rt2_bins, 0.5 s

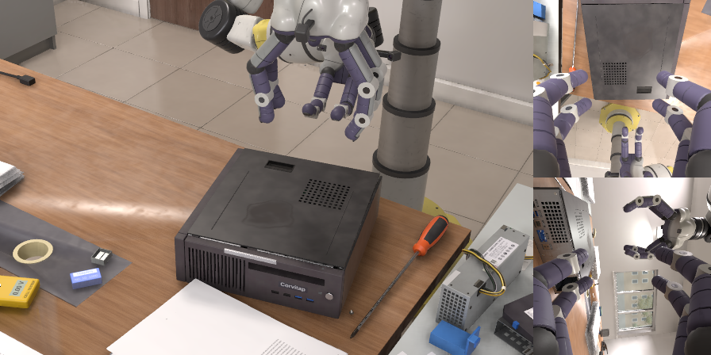R 688 148 216, 94 33 10, -9 -3 100, 119, tips 29 -72 234, 29 72 235, -29 72 235, -29 -72 234. L 905 264 270, 2 1 -100, 31 -95 0, 123, tips 30 74 234, 29 -74 235, -29 -74 234, -29 75 234. Camera 1924 924 930, -67 -50 -55, -61 79 2

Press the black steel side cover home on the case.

0 128 127 129 128 128 128 103 128 128 128 128 128 128 128 128 128 128 128 128 128 128 129 128 128 128 102 128 127 128 128 129 128 128 128 128 128 127 128
